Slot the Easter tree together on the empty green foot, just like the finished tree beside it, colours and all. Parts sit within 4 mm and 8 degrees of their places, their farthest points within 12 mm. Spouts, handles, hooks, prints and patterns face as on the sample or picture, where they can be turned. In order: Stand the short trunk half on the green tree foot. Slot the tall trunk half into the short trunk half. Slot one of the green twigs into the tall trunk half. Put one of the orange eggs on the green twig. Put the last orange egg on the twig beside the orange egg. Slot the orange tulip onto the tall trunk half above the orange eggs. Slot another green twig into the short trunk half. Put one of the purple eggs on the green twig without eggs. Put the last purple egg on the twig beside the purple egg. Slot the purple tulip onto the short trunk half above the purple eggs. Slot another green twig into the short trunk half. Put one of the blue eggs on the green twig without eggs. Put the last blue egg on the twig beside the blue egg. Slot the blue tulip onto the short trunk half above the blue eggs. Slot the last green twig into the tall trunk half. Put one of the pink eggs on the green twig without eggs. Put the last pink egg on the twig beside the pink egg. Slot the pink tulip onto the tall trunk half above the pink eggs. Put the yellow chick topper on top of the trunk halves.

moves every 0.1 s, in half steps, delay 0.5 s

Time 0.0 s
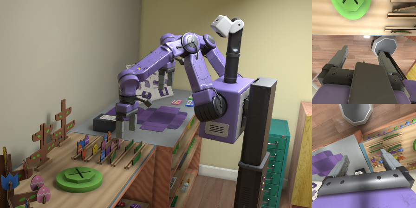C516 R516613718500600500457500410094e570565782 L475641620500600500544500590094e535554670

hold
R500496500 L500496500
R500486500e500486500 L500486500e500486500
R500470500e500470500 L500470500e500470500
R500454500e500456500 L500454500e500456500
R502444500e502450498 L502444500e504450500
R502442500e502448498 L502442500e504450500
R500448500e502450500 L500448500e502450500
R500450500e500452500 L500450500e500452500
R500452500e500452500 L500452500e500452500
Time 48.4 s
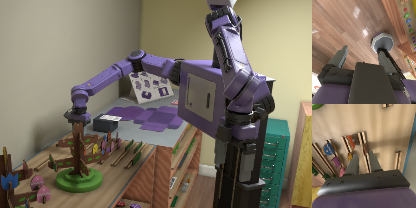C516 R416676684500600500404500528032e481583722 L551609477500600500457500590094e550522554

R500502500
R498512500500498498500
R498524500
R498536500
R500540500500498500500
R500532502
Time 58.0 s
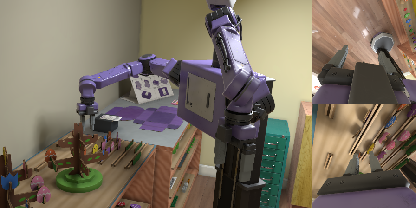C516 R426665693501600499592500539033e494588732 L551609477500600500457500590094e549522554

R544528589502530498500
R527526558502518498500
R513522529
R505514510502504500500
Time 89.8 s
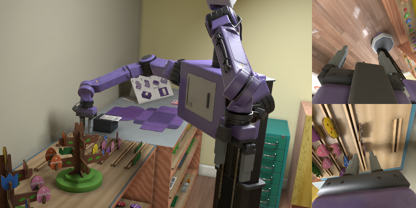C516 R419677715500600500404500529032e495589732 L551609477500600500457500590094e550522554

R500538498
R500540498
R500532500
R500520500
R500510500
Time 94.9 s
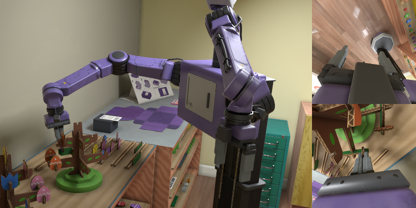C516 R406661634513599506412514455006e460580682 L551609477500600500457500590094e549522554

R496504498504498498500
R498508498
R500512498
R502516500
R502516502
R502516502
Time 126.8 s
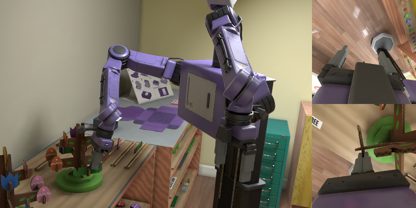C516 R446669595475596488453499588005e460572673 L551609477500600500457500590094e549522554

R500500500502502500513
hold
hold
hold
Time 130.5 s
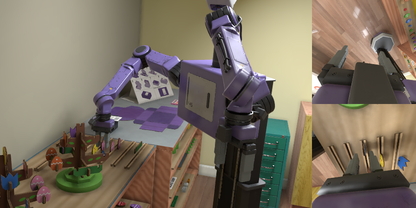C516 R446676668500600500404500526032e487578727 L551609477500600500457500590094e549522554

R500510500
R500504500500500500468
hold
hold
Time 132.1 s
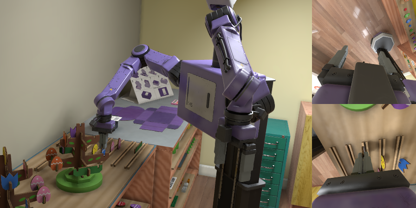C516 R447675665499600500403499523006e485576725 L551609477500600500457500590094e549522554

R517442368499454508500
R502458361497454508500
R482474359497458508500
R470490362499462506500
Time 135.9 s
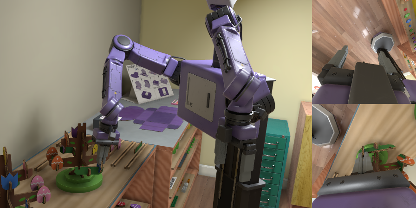C516 R452664598483598496413483453006e463560669 L551609477500600500457500590094e549522554

R494494497511500483500
R494492497511500483500
R498492496509500487500
R500492498505500490500
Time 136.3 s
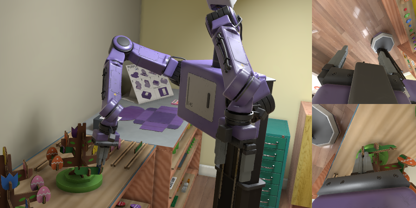C516 R452665598483598496413483454006e463561668 L551609477500600500457500590094e549522554

R500494498
hold
R500498500
hold
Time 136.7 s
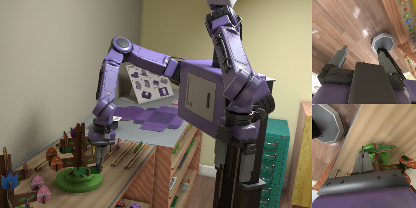C516 R451664597493600502412495454006e462563666 L551609477500600500457500590094e549522554

hold
R500500500500500500519
hold
hold
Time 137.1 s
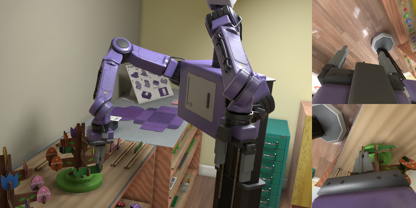C516 R451663597497600504412499453006e462563666 L551609477500600500457500590094e549522554

hold
R500490500
R500476500
R504462504
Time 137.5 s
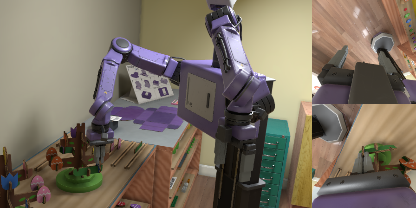C516 R451663597497600503412499453022e462563666 L551609477500600500457500590094e549522554

R509452511500502500500
R527458532500504500508
R549474560500508500500
R564492591500512500500
R564502617500518500500
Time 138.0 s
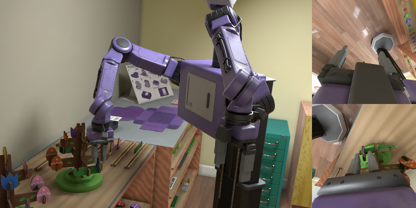C516 R451661597497600504412499453025e462562666 L551609477500600500457500590094e549522554

R550510634500522500500
R531518642498524498500e546506635
R507522644498526498500e558522639
R488524644500530498500
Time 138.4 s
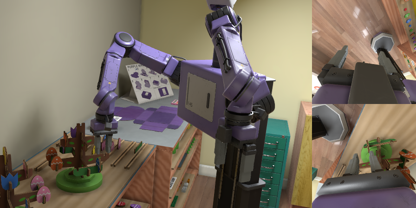C516 R455654603496600503410498456033e464557673 L551609476500600500457500590094e549522554

R478526636502530498500
R475524623502526500500
R473524609500524500500e573530576
R472526611500524498500e552446516
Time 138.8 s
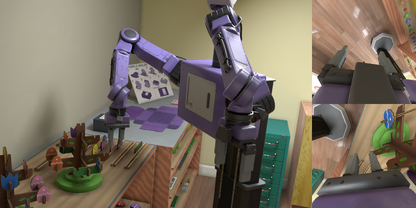C516 R465655626497600502405497468033e470556696 L551609477500600500457500590094e549522554

R467528623502528498500e531380463
R458526638502530500500e519378444
R456524638500530500500e510420453
R456524640500528500500e501456468
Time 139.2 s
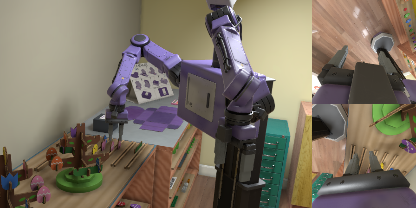C516 R461660652498600501401498485033e485565721 L551609477500600500457500590094e550522554

R458526642500526500500e492480479
R460528638500522500500e487500489
R463526630500518500500e486514499
R469526607502512500500e484522503
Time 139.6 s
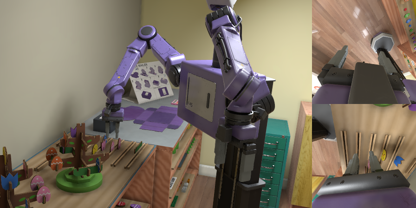C516 R455665674499600501400499502033e492550720 L551609477500600500457500590094e550522554

R477526582502508500500e480524502
R486524549e480518496
R494518523500502500500e481512492
R498512504
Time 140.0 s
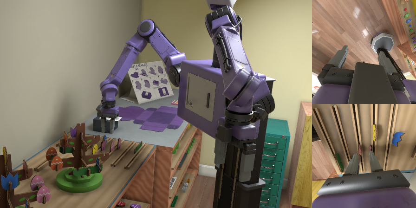C516 R447670700500600500402500519033e492545716 L551609477500600500457500590094e549522554

hold
hold
hold
hold
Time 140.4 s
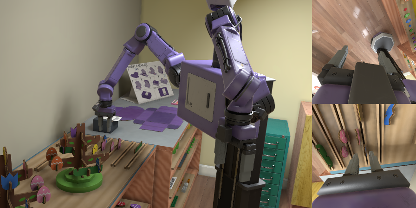C516 R442675717500600500403500525033e489550716 L551609477500600500457500590094e550522554

R502514500500502500500
R502526500
R502540500500502500500
R500542500
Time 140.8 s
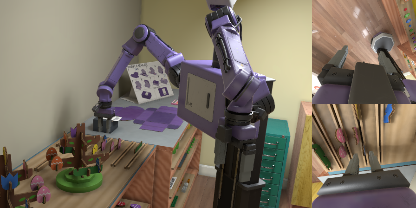C516 R442676717500600500403500526033e487550715 L551609477500600500457500590094e550522554

R500534500
R500520500
R500508500
R502504500500500500468
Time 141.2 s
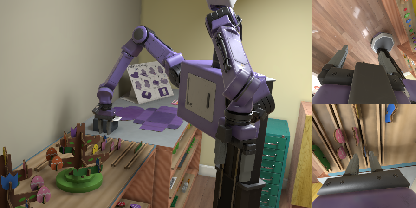C516 R442679717500600500404500526033e486552716 L551609477500600500457500590094e550522554

hold
hold
hold
R500498500
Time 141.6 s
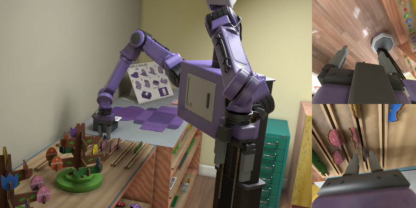C516 R442685718500600500404500527033e484557717 L551609477500600500457500590094e550522554

R500484500
R500470498
R503454486
R507446467500498500500e512450475
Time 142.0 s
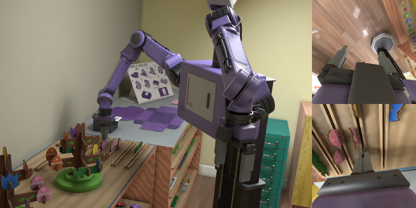C516 R442685718500600500404500527006e484558717 L551609477500600500457500590094e550522554

R514444434500494500500e504440455
R519448400502490498500
R525450377502488498500
R527452369502486498500
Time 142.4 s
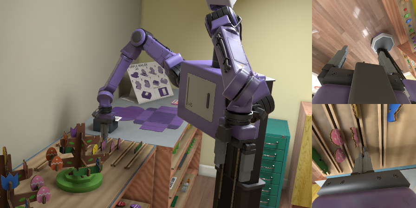C516 R442682717500600500404500527006e485555717 L551609477500600500457500590094e550522554

R528452367500484496500e501448424
R528452367500482496500
R528452367500480496500
R528450365502480496500
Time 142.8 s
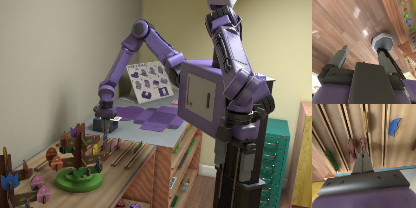C516 R445672704500600501403500523006e486545709 L551609477500600500457500590094e549522554

R526450365502478496500e513468439
R526450365500478496500e513474441
R526450365499476494500e511480447
R526450365499476494500e510486451
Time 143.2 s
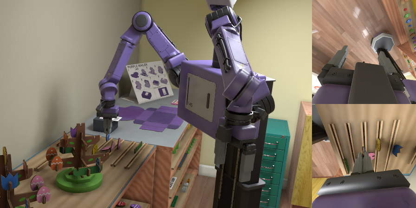C516 R450663679502600503401501512006e486534694 L551609477500600500457500590094e549522554

R526450365499476494500e506492451
R526450365500476496500e504496449
R522450364499476494500e499500446
R516450362499476494500e495506442
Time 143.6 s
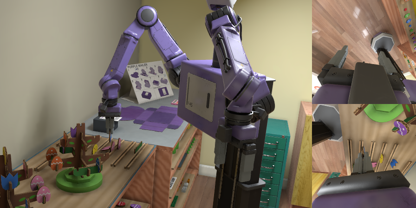C516 R456653654503600505400503498006e488528681 L551609477500600500457500590094e549522554

R500452361499478494500e486514437
R480454365497478494500e480524433
R445462378497480494500
R415472395498480496500
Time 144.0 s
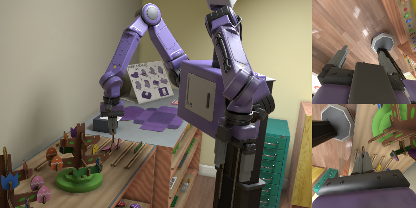C516 R461644629506600507402507482006e490526670 L551609477500600500457500590094e549522554

R391490421498484496500
R383506444498486498500e451572446
R399520465498490498500e460568453
R422528477498492500500
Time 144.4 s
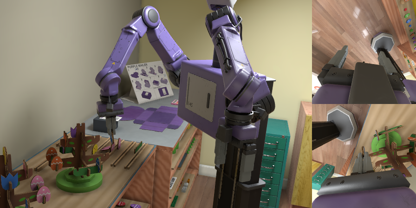C516 R461636604508599509406511468006e489528658 L551609477500600500457500590094e549522554

R444538485498494500500
R459546492500494502500
R471554494
R482558498500498500500
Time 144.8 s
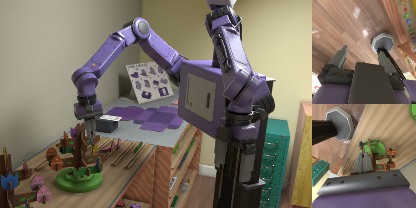C516 R442634590510599510410514458006e480539647 L551609477500600500457500590094e550522554

R490560499498498500500
R494556501
R498540500
R500524500
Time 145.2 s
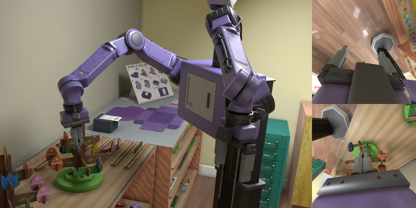C516 R432642586511599510412514454006e475550640 L551609477500600500457500590094e549522554

R500510500
hold
hold
hold
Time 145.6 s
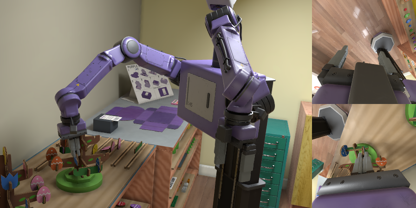C516 R431653586510599510413514453006e471558638 L551609477500600500457500590094e549522554

R500510502
R502520502502500498500
R502526502502502498500e497518492
R500526502e499516490
R500522502e499512490
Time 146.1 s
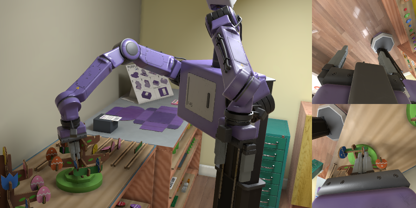C516 R431655586510599510413513453006e471560638 L551609477500600500457500590094e549522554

R500518502500500498500
R500512502
hold
hold
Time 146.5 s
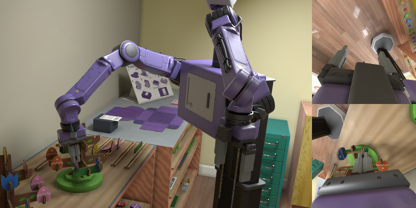C516 R431659586511599510412515454006e470562637 L551609477500600500457500590094e549522554

hold
R502506500502502500500
R502512502504502502500
R502516502504502502500
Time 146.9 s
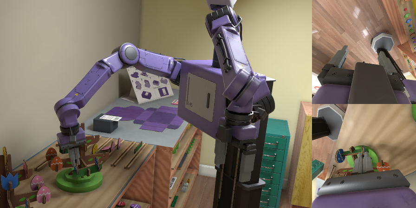C516 R431662586512599510412515454006e470564636 L551609477500600500457500590094e549522554

R502518504
R502516504
R502514504
hold
R500506504
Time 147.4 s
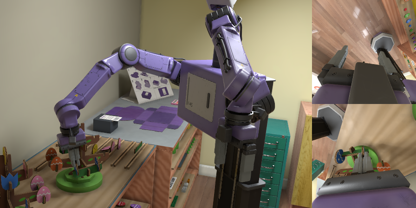C516 R431662587512599511412515455006e470565636 L551609477500600500457500590094e549522554

R500504504497500506500
R502500504493500511500
R505496506489500515500
R507494505489500515500
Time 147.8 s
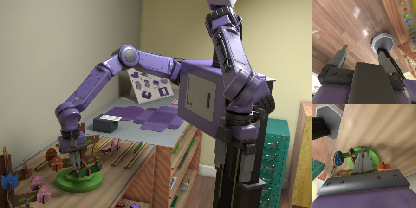C516 R431665587511599512412515456006e470566635 L551609477500600500457500590094e549522554

R504494504491498513500
R502494502495498508500
hold
hold
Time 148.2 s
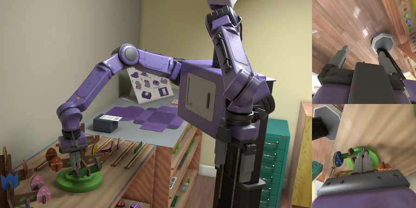C516 R431665587508599509411511455006e470564637 L551609476500600500457500590094e550522554

R500498500
hold
hold
R500496500500500502500
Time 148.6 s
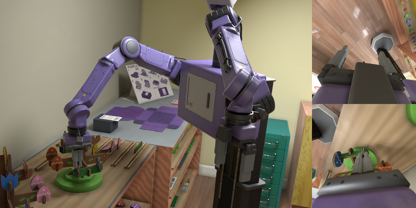C516 R432664587500600503411501455006e471558640 L551609477500600500457500590094e549522554

hold
R502496500500498502500
R502496500500498502500
hold
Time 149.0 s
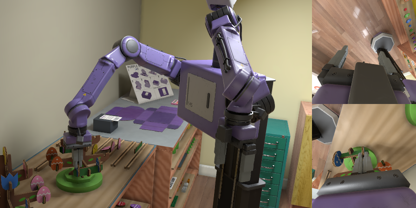C516 R432664588499600503411501455006e471557640 L551609477500600500457500590094e549522554

R502498500
hold
hold
R500500500500500500519
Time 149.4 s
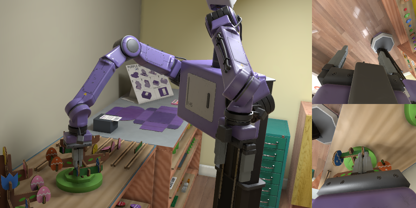C516 R432663587498600503411500454006e471557640 L551609477500600500457500590094e549522554

hold
hold
hold
hold
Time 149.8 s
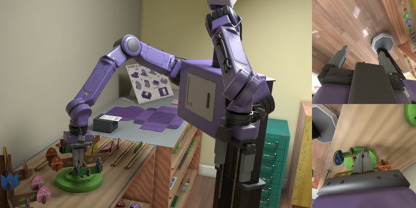C516 R432663587498600503411499454006e472556640 L551609477500600500457500590094e549522554

R500490500
R500474500
R500442500
R500412500e523448516
R493386509500504500500e530436525
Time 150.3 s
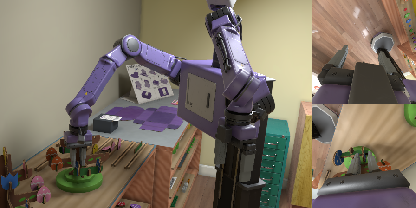C516 R432663587498600503411499454025e472556640 L551609477500600500457500590094e549522554

R486374521500510500508e529436536
R466382547500516500500e518446551
R446404575498520500500e509462557
R428436599498524498500e497478560
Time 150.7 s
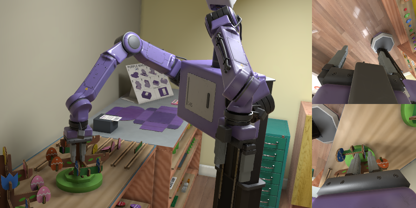C516 R432656587497600503411499454025e472553641 L551609477500600500457500590094e549522554

R421460609500526498500e489494559
R418480614500528500500e483506554
R420494615500530500500e480516550
R424506619500532500500e480518548
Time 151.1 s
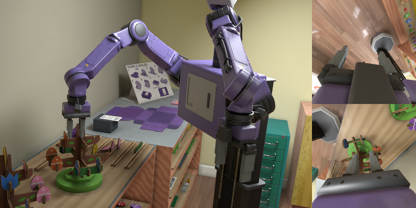C516 R428634593497600503408498460033e477542648 L551609476500600500457500590094e549522554

R434518622500534500500e480520550
R449532627500536500500e483520554
R463542630498536500500e487520559
R481554628498536500500e493516561
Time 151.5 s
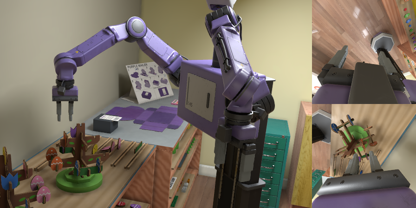C516 R413626613498600502403499477033e476539659 L551609477500600500457500590094e549522554

R499564625500536500500
R516572619500536500500
R528578612500536500500
R536582609500534500500
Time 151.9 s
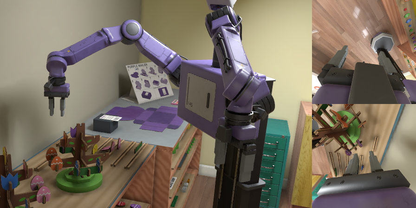C516 R401630636499600502400499499033e472543669 L551609477500600500457500590094e550522554

R537584607500530500500e505518554
R537584607500528500500e505522552
R539586607500526500500e502530550
R537582601500522500500
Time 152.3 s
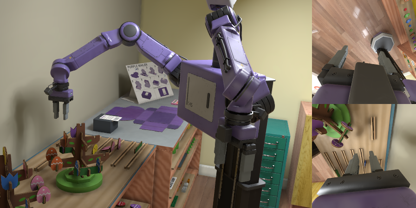C516 R401643660500600501403499523033e471546681 L551609477500600500457500590094e550522554

R534576595500518500500
R527564578500512500500
R521556558500508500500
R513540533500506500500
